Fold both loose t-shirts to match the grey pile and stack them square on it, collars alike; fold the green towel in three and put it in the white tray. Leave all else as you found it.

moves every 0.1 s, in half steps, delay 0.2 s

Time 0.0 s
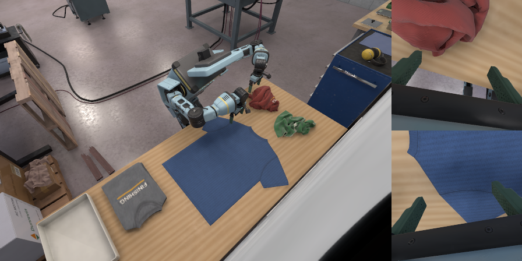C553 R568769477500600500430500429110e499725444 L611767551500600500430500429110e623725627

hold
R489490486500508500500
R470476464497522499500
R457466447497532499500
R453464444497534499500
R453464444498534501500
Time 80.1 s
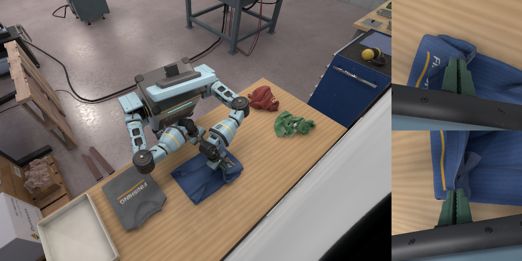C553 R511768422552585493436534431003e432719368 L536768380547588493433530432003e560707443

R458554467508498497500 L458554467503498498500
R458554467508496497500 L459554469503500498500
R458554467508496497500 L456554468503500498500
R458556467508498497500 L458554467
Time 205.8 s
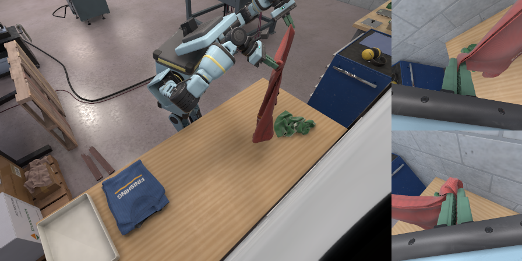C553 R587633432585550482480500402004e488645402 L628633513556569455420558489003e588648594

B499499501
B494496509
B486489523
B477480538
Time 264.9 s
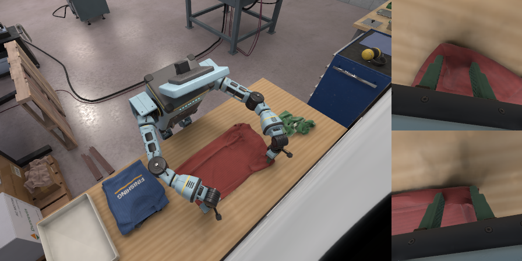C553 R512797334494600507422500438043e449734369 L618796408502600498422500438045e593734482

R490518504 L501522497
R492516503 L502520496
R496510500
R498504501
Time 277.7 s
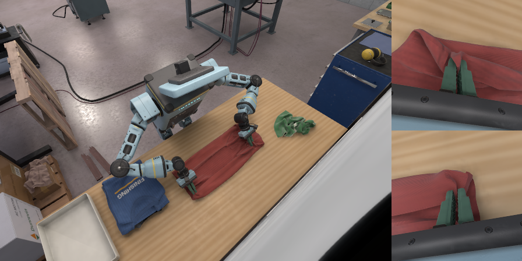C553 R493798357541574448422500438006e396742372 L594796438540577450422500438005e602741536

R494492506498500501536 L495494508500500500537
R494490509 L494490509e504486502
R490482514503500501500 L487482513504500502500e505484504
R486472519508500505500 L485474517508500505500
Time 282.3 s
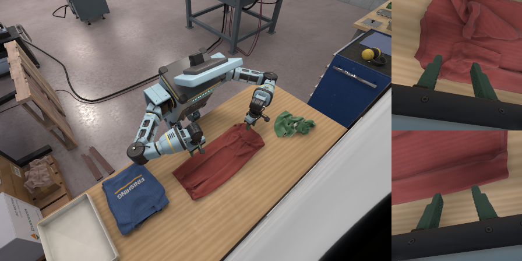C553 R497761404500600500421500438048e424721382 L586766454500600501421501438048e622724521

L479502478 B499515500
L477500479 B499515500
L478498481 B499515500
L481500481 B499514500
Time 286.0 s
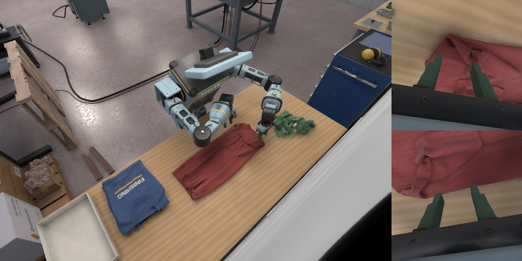C553 R555775468512598484421500438045e508726411 L607777442505600494421500438048e630729518

R570524562497500495500 L510520494
R573526563497500495500 L508520495
R568524559498498497500 L508518495497500499500
R541514535 L506512498
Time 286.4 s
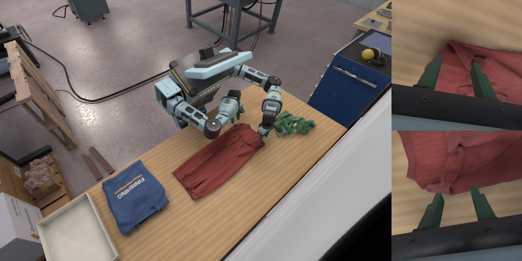C553 R570781481514597481421499438045e523728426 L609782441505600494421501438048e630731518

R515504512499500498500
hold
hold
hold
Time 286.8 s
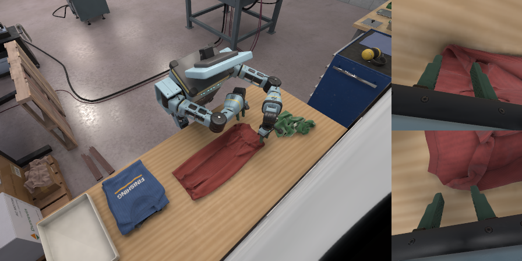C553 R580784489515597480421499438045e529729436 L610784440506600493421500438048e630733519

hold
R502520499 L500520500
R505540497 L500540500
R507548496 L499548503e497516499
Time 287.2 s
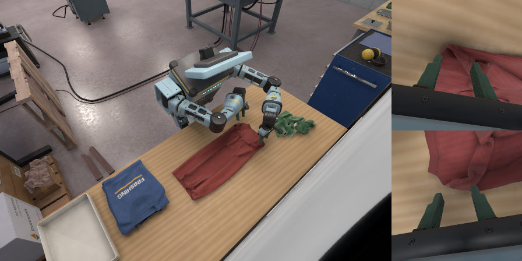C553 R580784489516597479421500438045e529729436 L610784440506600493421500438048e630733519

R507548496502498499500 L499546503
R505546497 L499546503500498500500
R504544495 L498546501
R503526498 L500528500
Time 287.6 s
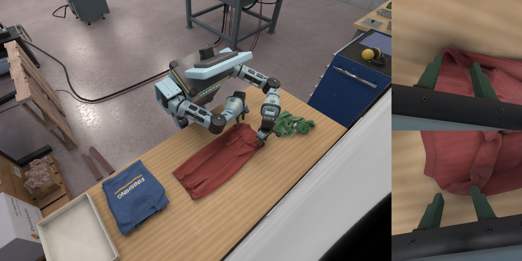C553 R581794488516597480422500438045e529733436 L610793441506600493421500438048e629736519

R502510499 L500508500500502500497
hold
hold
hold
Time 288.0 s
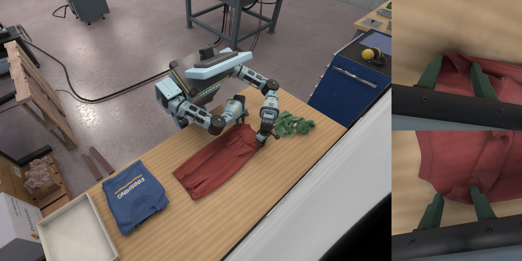C553 R581800488516597480422500437045e528736437 L610800441506600493422500438045e628739519

hold
L500502500
R500502500 L500506500
R502506499 L500508500
R502508499 L500508500
R502506499 L502508499
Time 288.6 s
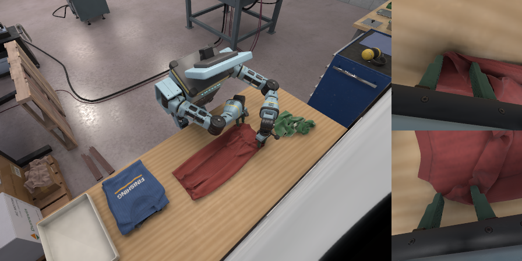C553 R581800488516597480422500437045e528736437 L610800441505600493421500438045e628740519

R502506499 L502508499
R502506499 L500506500
R502506499 L501506502
R501504497
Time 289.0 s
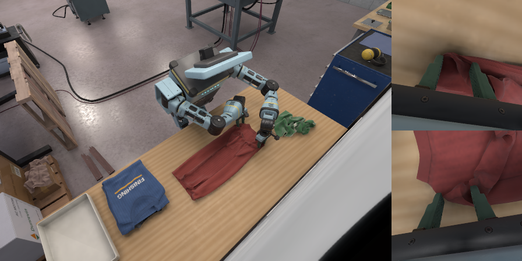C553 R582801487516597480422500437045e528737437 L610801441505600493421500438045e628740519

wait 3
R502502499
R502504499 L501506502
L501508502
R502504499
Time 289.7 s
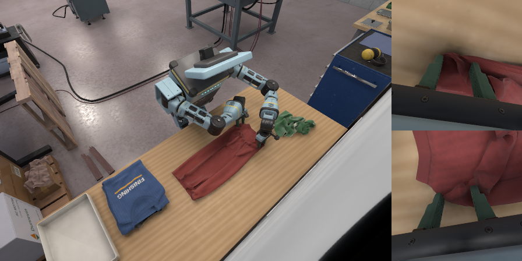C553 R582802487516597480422500437045e528737437 L610801441505600493421500438045e628740519

R502506499
hold
hold
R502506499 L503508501
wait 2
R502506499502500499490 L501508502502498499490
R502506499502500499490 L501508502502498499490
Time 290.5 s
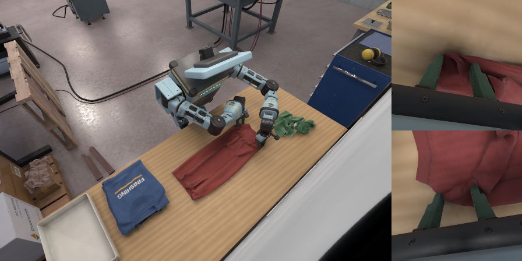C553 R582802487516597480422500437045e528737437 L610801441505600493421499438045e628740519

R502506499502500499490 L502508499502500499490
R502506499500500500490 L504508502502500499490
R503506501500500500490 L504508502502500499490
R503506501502500499490 L504508502502500499490
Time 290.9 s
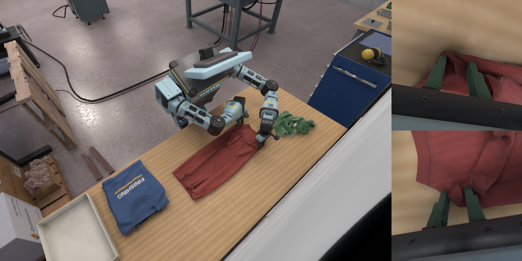C553 R582802487516597480422500438026e528737437 L610801440505600493422499438028e628740519

R503506501502500499491 L504508502502500499490
R502506499502500499492 L505508504502500499491
R501506502500500500495 L505508504502500499492
hold
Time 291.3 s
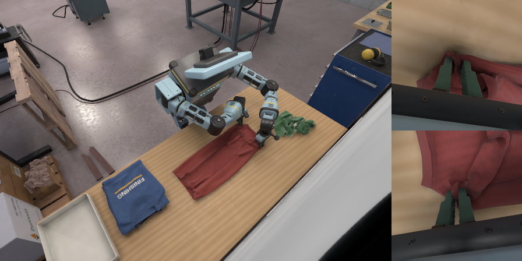C553 R582802487516597480422500437008e528737437 L610801440505600493421499438010e628740519

hold
R502506499
R502506499502500499500
hold
hold
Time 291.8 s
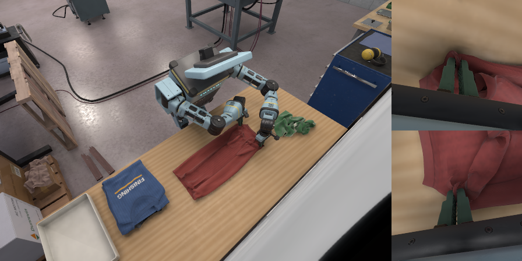C553 R582802487516597480422500437004e528737437 L610801440505600493421500438009e628740519

hold
R502508499
hold
L504510502
R502506499
hold
L504508502
hold
hold
hold
hold
R502508499
hold
hold
R502506499
hold
hold
hold
L504510502
hold
R502508499 L504508502
hold
hold
R502506499
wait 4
R502508499
L504510502
hold
R502506499 L504508502
hold
hold
hold
R502508499
hold
hold
R502506499 L504510502
hold
hold
L504508502
hold
R502508499
hold
hold
R502506499
L504510502
hold
hold
R495490496 L499496498499498498500
R490474492497502499500 L494482494498498497500
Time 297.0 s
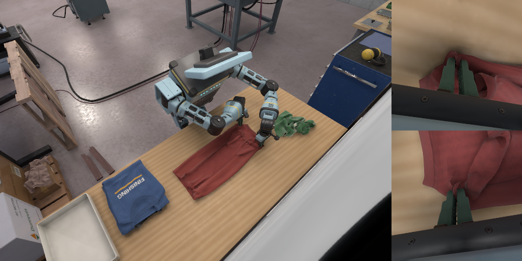C553 R582802487516597480422501437004e528737437 L610801440505600493421500438009e628740519

R489464490 L492472491497500495500
R486462490497500499500 L488466489497500495495
R479456485498500497500 L483460485498498494500
R473448479500498493500 L477454479499498491500
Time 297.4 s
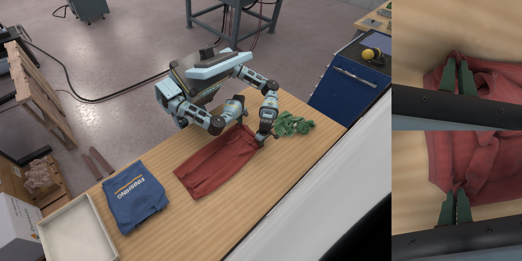C553 R580797486517596479422500438004e528735435 L609797439507599491422500438007e628739518

R470446474501498490500 L473452477498500489500
R471446476499498491500 L474452478498500489500
R471446476499498491500 L474452478498498489500
R471446476500498493500 L474452478501498490500e485466465
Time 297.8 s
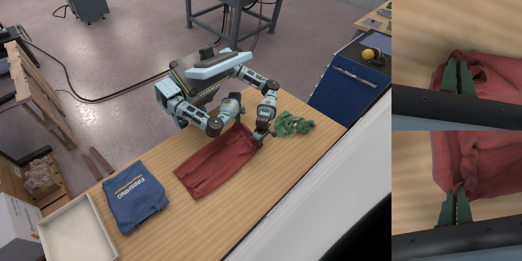C553 R574786481523595479422505437004e524729428 L604787435514598490422505437005e626735513

R471446476500498493500 L473452477501498490500
R469444477499498491500 L473450477498498489500
R469446477499498491500 L474452478498498489500
R471446476500498493500 L474454478498500489500
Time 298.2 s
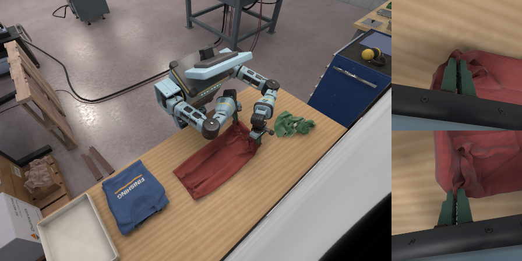C553 R568774476529593479424509436004e518723420 L598777430522597490424510436005e623729506

R471450476500498493500 L474456478499500491500
R473454477499498491500 L476458477499498491500
R474456478497498492500 L477458479499498491500
R473454479498498494500 L476458480496498490500
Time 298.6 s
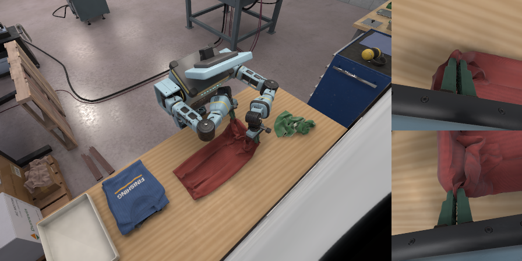C553 R561762471535591479426514434004e512716413 L592767426529595488425515435005e618723499

R472454478498496494500e462454477 L476458480496498490500e475458476
R473454477497496492500e457444477 L474460478496498490500e473446477
R476458480497498492500 L474458478496498490500e468448475
R484474489 L478462481497498492500e470460479
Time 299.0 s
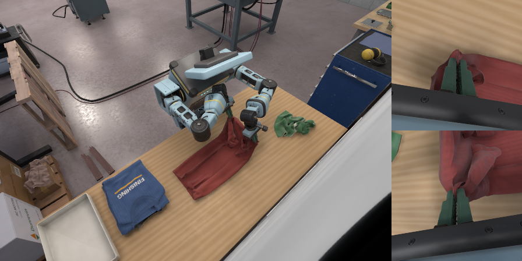C553 R555752467541589479428517433004e504709408 L587758421536593487427518434005e612717493

L487474487e480472487
hold
R502500499
hold
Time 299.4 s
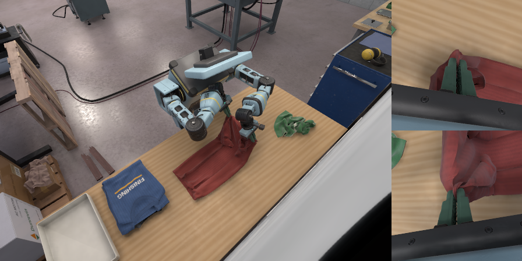C553 R552748464543587478429518432004e499704406 L583751418540591486429521433005e606708489

hold
hold
hold
hold
hold
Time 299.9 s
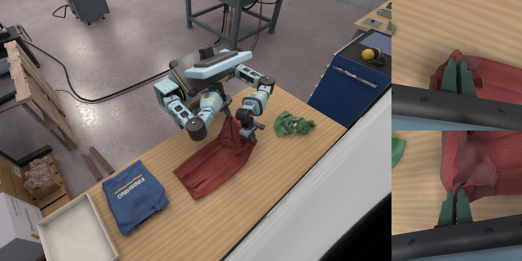C553 R552748464543587478429518432004e499704406 L583751418539591486429520433005e606708489

hold
hold
R501500502 L501500502
R502500503 L502500503 B500499499
L502500503
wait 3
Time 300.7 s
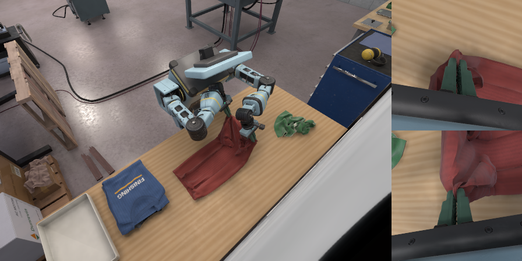C553 R552748465543587478429518432004e499703406 L583751418539591486429520433005e607708489

hold
hold
hold
hold
hold
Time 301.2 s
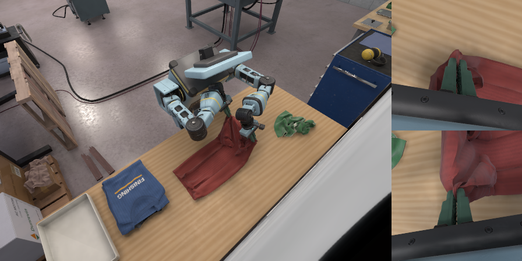C553 R552748464543587478429518432004e499703406 L583751418539591486429520433005e607708489

hold
B500499500
B500495499
B500489499
B500482498
B500476497
B500472496
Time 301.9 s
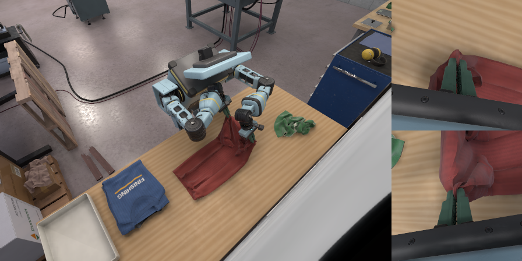C553 R550748463543588478429518432004e497703405 L581751417539591485429520433005e605708488

B501469496
B501466496
B500465496
B500465496
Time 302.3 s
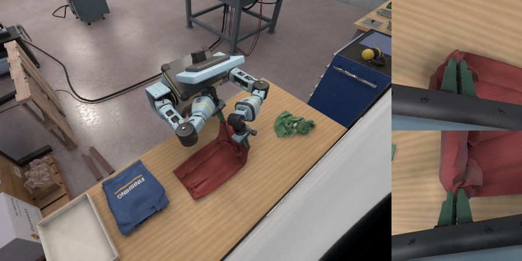C553 R539748454543587477428518433004e487703397 L570751408539591485428520434005e596708479

B500467496
B500470496
B500474496
B500479497
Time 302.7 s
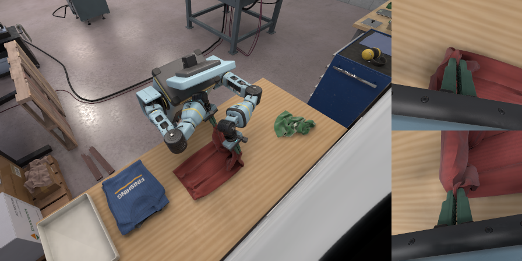C553 R526748444543587477427518434004e473703388 L556751397539591485427520435005e583708469

B500485498
B500491499
hold
hold
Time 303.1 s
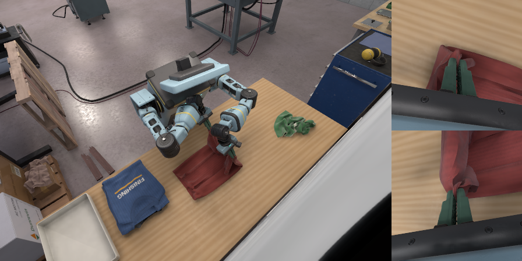C553 R519748439543587477427518435004e465704382 L549751392539591484427520435005e575708462

hold
hold
hold
hold
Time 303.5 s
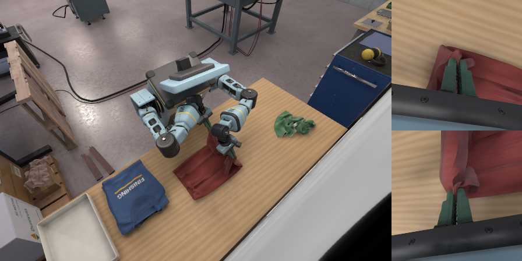C553 R520748439542587477426518435004e464703382 L549751392539591484427520435005e575708462

hold
hold
R499502498501500502500 L499502498
R486518490510498508500 L490518492504498502500
R476534480520496513500 L482536483509496506500
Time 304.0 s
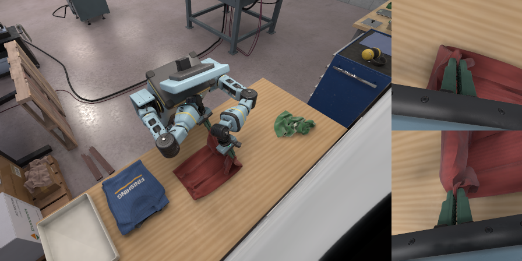C553 R519748439542588477426518435004e464703382 L549751392539591484427520435005e575708461

R470542474524494516500 L478544476511496507500
R470542474522494517500 L478542476511498507500
R468540473517496513500 L478540481510498505500
R466538472513498506500 L479536482509498504500
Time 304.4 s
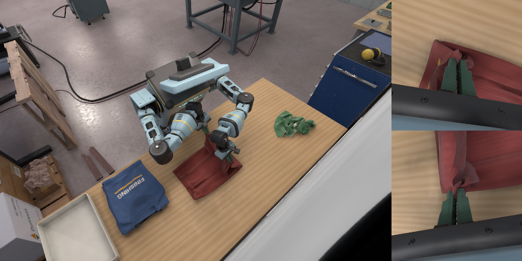C553 R514755435534593490427520435004e455711377 L545759388535593491427521435005e570711458

R462538470511500502500 L477536482509500504500
R461540468511500502500 L476538480509500504500
R461540468511500502500 L478538481508500502500
R463536471508500502500 L481534481507500503500
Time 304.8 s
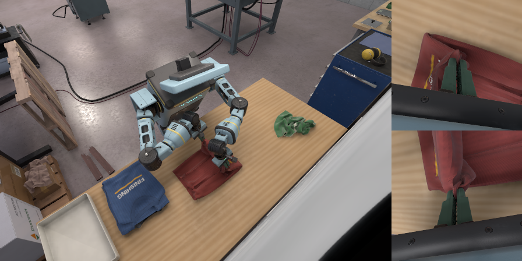C553 R507763428530595500427523436004e441719373 L540767384532595499427524436005e561716453

R478522483506500501500 L488520489504500502500
hold
L501500502
hold
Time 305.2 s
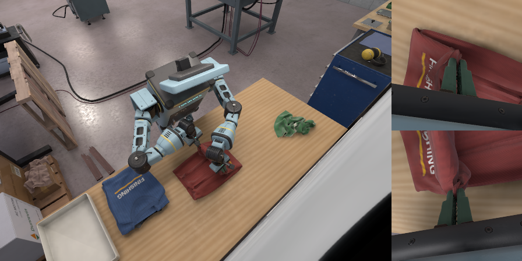C553 R500769424529596506426526437004e426725371 L537773381531595503427525437005e552720450

L500500500
R499500498
hold
hold
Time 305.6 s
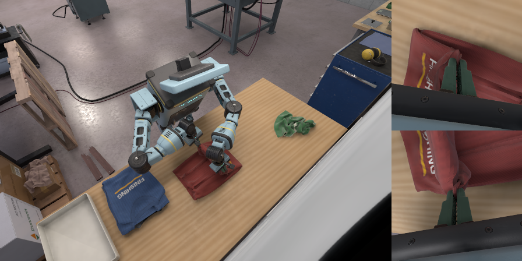C553 R501769424529596506426526437004e427725371 L537773381531595502427525437005e552720450

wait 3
R504500502 L503500501 B500499500
R505500504 L505500504 B500498499
R506500506500498500500 L507500507502498499500 B500497499
R509500506 L510500508 B501496498
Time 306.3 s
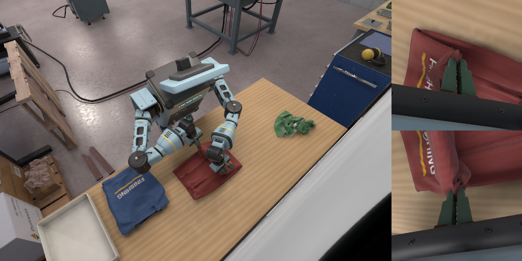C553 R501769424529596505426526437004e427725371 L537772381531595502427525437005e552720450

R510500508 L511500510 B501494498
R513500509 L514500510 B501493498
R515498512 L515500512e523494509 B500492498
R516498514500498500500 L517500515500498500500 B500492497
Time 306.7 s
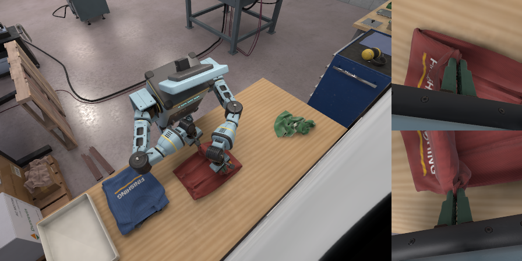C553 R501769424529596505426526437004e428725371 L537772381531595503427526437005e553720449

R517500515 L521500518 B501491496
R520500516 L522502517 B501490496
R522500517500498500500e533494503 L525500517500498500500 B501489496
R521500518 L524500520 B501488496
